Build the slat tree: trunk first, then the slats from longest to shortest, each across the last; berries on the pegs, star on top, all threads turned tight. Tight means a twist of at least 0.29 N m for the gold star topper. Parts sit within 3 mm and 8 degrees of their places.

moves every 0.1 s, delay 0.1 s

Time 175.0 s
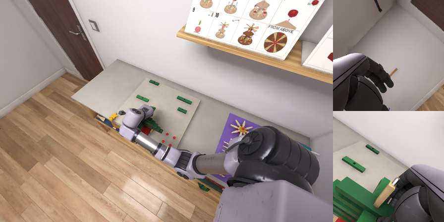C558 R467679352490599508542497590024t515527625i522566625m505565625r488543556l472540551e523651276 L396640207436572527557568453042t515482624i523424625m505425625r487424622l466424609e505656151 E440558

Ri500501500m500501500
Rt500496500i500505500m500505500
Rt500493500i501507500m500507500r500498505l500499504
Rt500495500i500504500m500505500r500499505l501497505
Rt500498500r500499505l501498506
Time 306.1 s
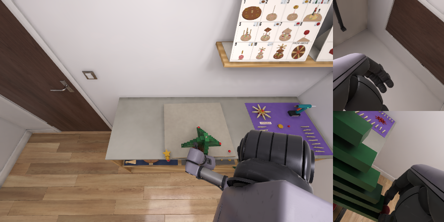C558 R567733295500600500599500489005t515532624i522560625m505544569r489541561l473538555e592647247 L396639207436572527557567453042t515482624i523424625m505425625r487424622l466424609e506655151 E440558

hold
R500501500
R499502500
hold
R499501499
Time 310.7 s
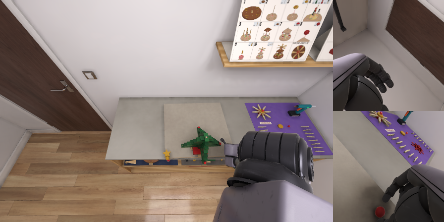C558 R622752319500600500595500532016t514525624i522568625m505544574r489540566l473538559e612636268 L396639207436572527557568453042t515482624i523424625m505425625r487424622l466424609e506655151 E440558

R500505500
hold
Rt501500500
hold
Ri500501500
hold
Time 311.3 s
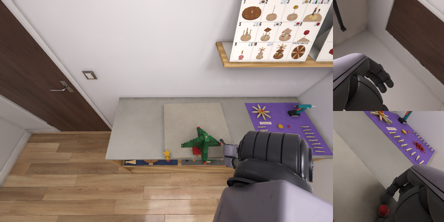C558 R623754319500600500595500532016t515525624i522568625m505544574r489540566l473538559e610638268 L396639207436572527557567453042t515482624i523424625m505425625r487424622l466424609e506655151 E440558

R499500500
R499499500t501501500i500499500
Rt500504500i499496500
hold
Rt500504500i500496500
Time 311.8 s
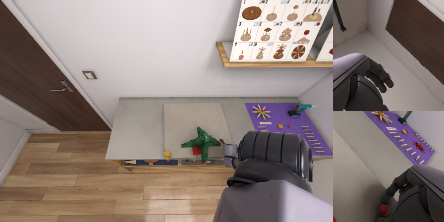C558 R622754319500600500595500532013t515527624i522566625m505544574r489540566l473538559e610638268 L396639207436572527557567453042t515482624i523424625m505425625r487424622l466424609e506655151 E440558

Rt500504500i500496500
Ri500496500
Rt500503500i500496500
Rt500499500i500499500
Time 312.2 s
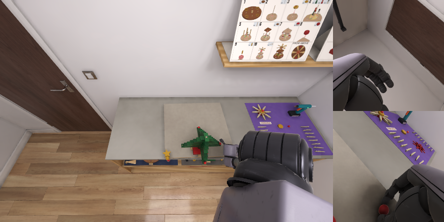C558 R622754319500600500595500532007t515531624i522562626m505544574r489540566l473538559e610638268 L396639207436572527557568453042t515482624i523424625m505425625r487424622l466424609e506655151 E440558

Rt501504499i500496499m500500499r500500499l500500499
Rm500500497r500500497l500500498
Rl500500497
Rt500504499i500496499m500500497r500500497
Rm500500497r500501498l500501498
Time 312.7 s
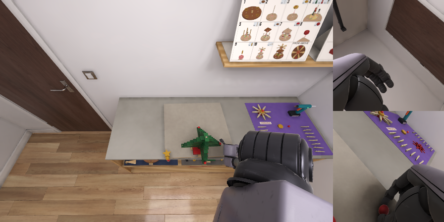C558 R622754319500600500595500532006t515532624i522561626m505544571r489540563l473538557e610638268 L396639207436572527557568453042t515482624i523424625m505425625r487424622l466424609e506655151 E440558

Rr500501498
hold
hold
R500496500
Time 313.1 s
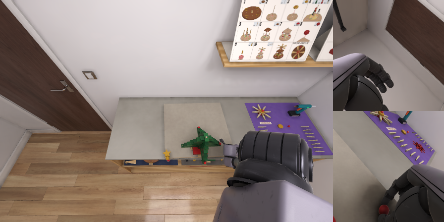C558 R622754319500600500595500532005t515532624i522560626m505544569r488541561l473538556e610638268 L396639207436572527557567453042t515482624i523424625m505425625r487424622l466424609e506655151 E440558

R500492500
R501485500
R501479500
R501480501
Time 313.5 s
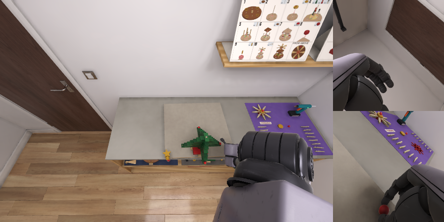C558 R622749319500600500595500532005t514532624i522560626m505544569r488541561l473538556e613635268 L396639207436572527557568453042t515482624i523424625m505425625r487424622l466424609e506655151 E440558

R500487500
R499494500
hold
hold
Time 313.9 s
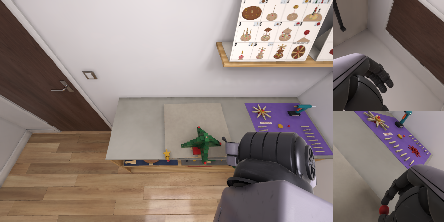C558 R623744319500600500595500532005t514532624i522560626m505544569r488541561l473538556e618630268 L396639207436572527557567453042t515482624i523424625m505425625r487424622l466424609e506655151 E440558

hold
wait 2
R497500497497497500500
R494499494494493500500
R491498491491490500500
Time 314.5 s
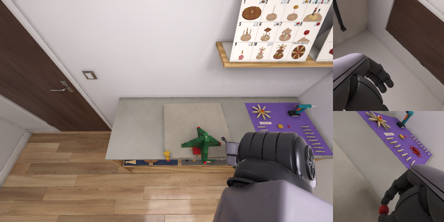C558 R622744318500600497594501535005t514532624i522560626m505544569r488541561l473538556e618630268 L396639207436572527557568453042t515482624i523424625m505425625r487424622l466424609e506655151 E440558

R489498488488487500500
R488499487487486500500
R487499487486485501500
R487499487487486501500
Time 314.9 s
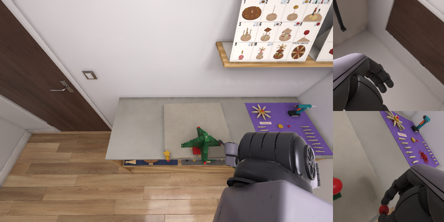C558 R617744313502598480585508551005t514532624i522560626m505544569r488541561l473538556e619629267 L396639207436572527557568453042t515482624i523424625m505425625r487424622l466424609e506655151 E440558

R487498488487486501500
R487499487487486501500
R487499488487486501500t502504499l500500499
R487498487487485501500
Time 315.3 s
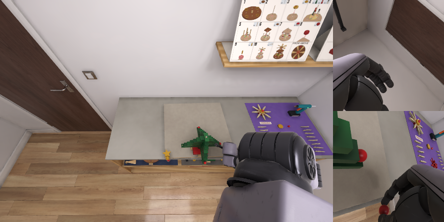C558 R612743307507593463573521565005t515532624i522560626m505544569r488541561l473538555e620628266 L396639207436572527557568453042t515482624i523424625m505425625r487424622l466424609e506655151 E440558

R488496488488485502500
R489495488488485503500
R490494488488484503500
R490494488489484503500
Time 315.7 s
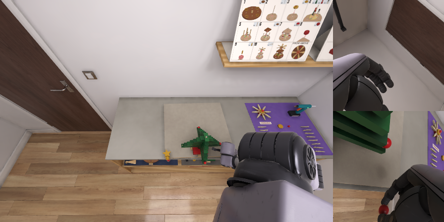C558 R607741301514585449556535575005t516532624i522561626m505544569r488541561l473538555e620628265 L396639207436572527557568453042t515482624i523424625m505425625r487424622l466424609e506655151 E440558

R490494487489485503500
R489494487488485503500
R488494488488485503500
R489495488489485504500
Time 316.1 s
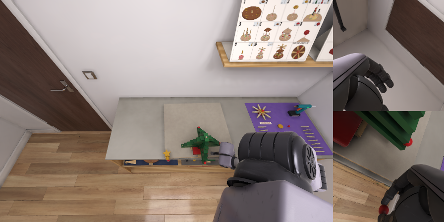C558 R603738295524577440537550578005t516532624i522561626m505544569r488541561l473538555e621627264 L396639207436572527557568453042t515482624i523424625m505425625r487424622l466424609e506655151 E440558

R489495488489484504500
R490494488489484504500
R490493490489484504500
R491492490490484505500
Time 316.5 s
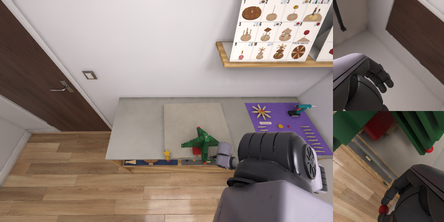C558 R599735290534568435516564576005t516532624i522561626m505544569r488541561l473538555e621627263 L396639207436572527557568453042t515482624i523424625m505425625r487424622l466424609e506655151 E440558

R491491491491484505500
R492492491491485506500
R492492491490484506500
R492492490490484505500
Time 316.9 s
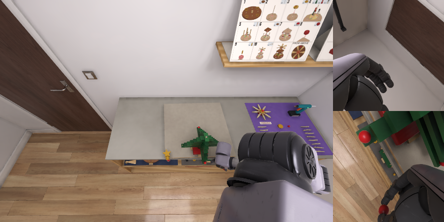C558 R596731286544563436493574567005t516532624i522561626m505544569r488541561l473538555e622626263 L396639207436572527557568453042t515482624i523424625m505425625r487424622l466424609e506655151 E440558

R491492490491484505500t500503499i500495498
R491492490491484506500
R492492491491484506500
R492492491491485506500
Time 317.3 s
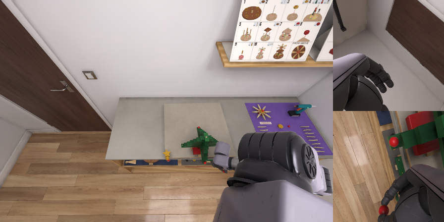C558 R592728282555558440472580552006t515531624i522560625m505544569r488541561l473538555e622625262 L396639207436572527557568453042t515482624i523424625m505425625r487424622l466424609e506655151 E440558

R491491491491484506500
R492491492492484507500
R492492493493484508500
R492492494493484508500
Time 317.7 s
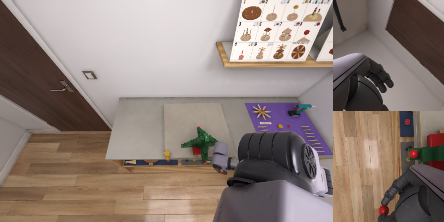C558 R589724279563557447454582534006t515531624i522560625m505544569r488541561l473538555e622625261 L396639207436572527557568453042t515482624i523424625m505425625r487424622l466424609e506655151 E440558

R492491494493484508500
R493491494493484508500
R493491493493484508500
R492491493493484508500t501505499i500497499
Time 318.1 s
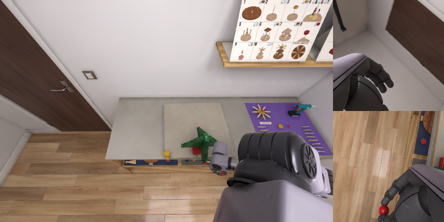C558 R586720276567560457439578512006t515531624i522560625m505544569r488541561l473538555e623624260 L396639207436572527557568453042t515482624i523424625m505425625r487424622l466424609e506655151 E440558

R492492493493484507500
R493492494493484508500
R492491494493485508500
R493491495494485508500
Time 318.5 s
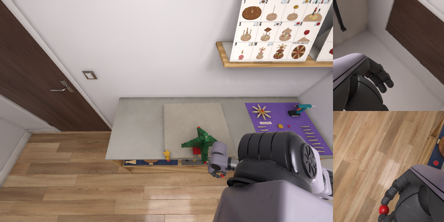C558 R583717274569564467430570489005t515532624i522560625m505544569r488541561l473538555e623624259 L396639207436572527557568453042t515482624i523424625m505425625r487424622l466424609e506655151 E440558

R492491494494484509500
R492491494495484510500
R491491495495484510500
R491492495495484510500
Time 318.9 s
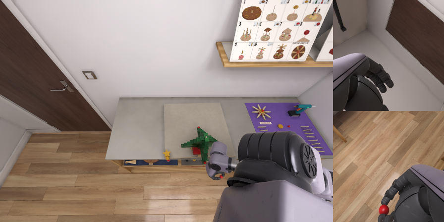C558 R579713272566571478426559467005t515532624i522560625m505544569r488541561l473538555e624623258 L396639207436572527557568453042t515482624i523424625m505425625r487424622l466424609e506655151 E440558

R491492495495484510500
R492491495495485510500
R492491495495485510500
R492491495496484510500
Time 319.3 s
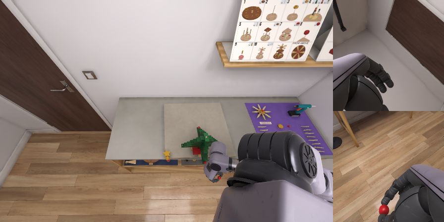C558 R576710270559580487428545446005t515532624i522560625m505544569r488541561l473538555e624623257 L396639207436572527557568453042t515482624i523424625m505425625r487424622l466424609e506655151 E440558

R492492495495484510500
R491493496495485510500
R490496501495484510500
R485506511496484510500
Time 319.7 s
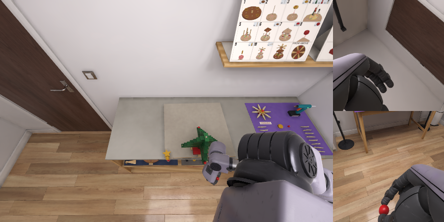C558 R571707269549587495438530428005t515532624i522560625m505544569r488541561l473538555e624622257 L396639207436572527557568453042t515482624i523424625m505425625r487424622l466424609e506655151 E440558

R480517524496484509500
R475522534496484509500
R473522538496485509500
R472519541497486509500
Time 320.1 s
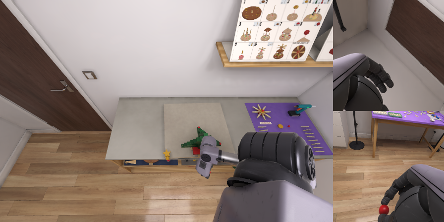C558 R562714280537593500454518413005t515532624i522560625m505544569r488541561l473538555e618630266 L396639207436572527557568453042t515482624i523424625m505425625r487424622l466424609e506655151 E440558

R470516544497486509500
R469511544498487509500
R469508545498488510500
R469504545498490510500
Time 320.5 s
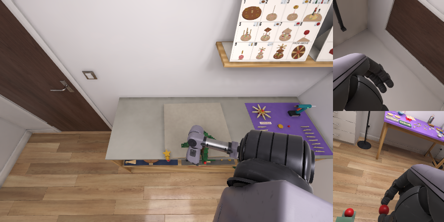C558 R549721298524597502470509405005t515532624i522560625m505544569r488541561l473538555e605640281 L396639207436572527557568453042t515482624i523424625m505425625r487424622l466424609e506655151 E440558

R469500546498490510500
R468496546498491511500
R471493542499492511500
R475493537499494509500
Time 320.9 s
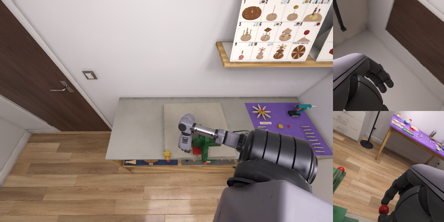C558 R535720317509600500483502402005t515532624i522560625m505544569r488541561l473538555e592643295 L396639207436572527557568453042t515482624i523424625m505425625r487424622l466424609e506655151 E440558

R481494527499495507500
R490497513
hold
R500500500501500500500
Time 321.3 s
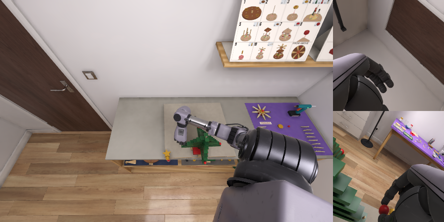C558 R528718327500600499488499401005t515532624i522560625m505544569r488541561l473538555e584643303 L396639207436572527557568453042t515482624i523424625m505425625r487424622l466424609e506655151 E440558

hold
hold
R500501500
R500505500e500505500 L500505500e500505500
